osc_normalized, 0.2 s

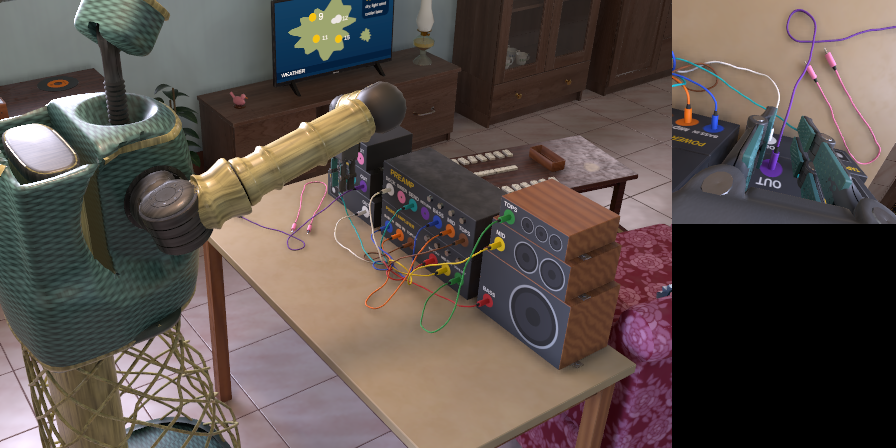R 748 135 158, -2 0 -100, 4 100 0, 30. Base. Camera -526 -1670 1350, 49 70 -52, 83 -56 1

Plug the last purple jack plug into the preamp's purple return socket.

[-0.145, 0.003, 0.145, 0.000, 0.000, 0.000, 0.46, 0.000, 0.000, 0.000]
